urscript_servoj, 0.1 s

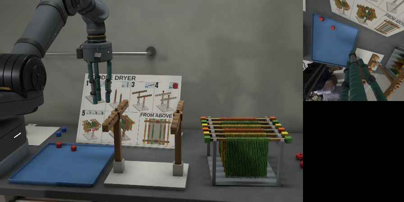R joints -40 -43 47 63 -25 83 -90, 234 561 236, 1 -1 -100, 50 86 0, 36. Torso joints 830. Base. Camera 625 -713 581, -16 95 -26, 99 16 -2
servoj([-0.7047, -0.7563, 0.8163, 1.1049, -0.4310, 1.4534, -1.5679])
rq_move(184)
set_torso([0.830])
set_base([0.000, 0.000, 0.0000])

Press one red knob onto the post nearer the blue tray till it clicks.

servoj([-0.7401, -0.7992, 0.8830, 1.1030, -0.3941, 1.3672, -1.4606])
